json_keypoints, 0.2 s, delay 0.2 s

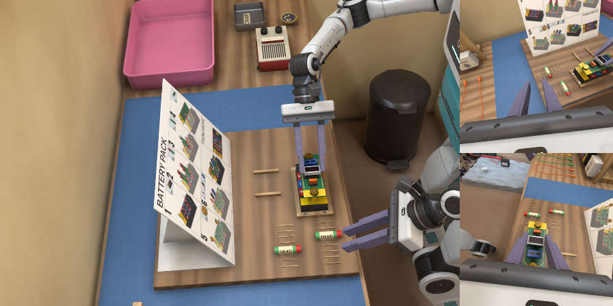R 487 85 128, -2 69 -72, 100 2 0, 41. L 435 346 193, 73 -16 -67, -21 -98 0, 30. Base. Camera 606 1026 1266, 6 -66 -75, -100 1 -9
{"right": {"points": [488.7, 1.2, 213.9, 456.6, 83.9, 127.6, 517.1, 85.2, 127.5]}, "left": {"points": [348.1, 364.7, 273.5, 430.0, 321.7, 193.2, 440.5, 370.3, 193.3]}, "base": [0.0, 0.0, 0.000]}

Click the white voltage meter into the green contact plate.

{"right": {"points": [490.4, 1.6, 205.5, 462.6, 84.5, 119.4, 513.7, 85.7, 119.3]}, "left": {"points": [348.3, 364.8, 273.4, 430.2, 321.8, 193.0, 440.7, 370.4, 193.1]}, "base": [0.1, 0.1, 0.000]}
